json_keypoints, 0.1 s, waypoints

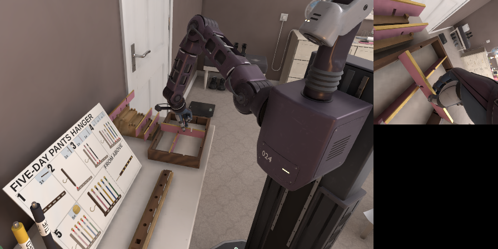R 73 -514 836, -10 38 -92, -64 -73 -23, 0, tips 13 32 105, 17 46 103, 4 45 102, -8 34 56, -18 33 50. Base. Camera 585 283 1467, -46 -70 -54, -85 52 6
{"arm": {"points": [84.6, -559.3, 946.1, 79.8, -506.5, 837.9, 66.6, -521.3, 833.2], "thumb": [13.4, 32.4, 104.7], "index": [17.5, 46.1, 103.0], "middle": [3.6, 44.7, 101.7], "ring": [-8.4, 33.7, 55.8], "little": [-18.3, 32.8, 50.4]}, "base": [0.0, 0.0, 0.000]}

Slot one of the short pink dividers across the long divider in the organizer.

{"arm": {"points": [86.5, -560.4, 942.6, 80.8, -508.0, 834.3, 67.8, -522.5, 829.9], "thumb": [14.1, 42.9, 101.0], "index": [17.8, 41.3, 101.2], "middle": [3.3, 40.2, 99.2], "ring": [-8.5, 33.4, 55.4], "little": [-18.0, 32.1, 49.9]}, "base": [0.1, 0.3, 0.001]}
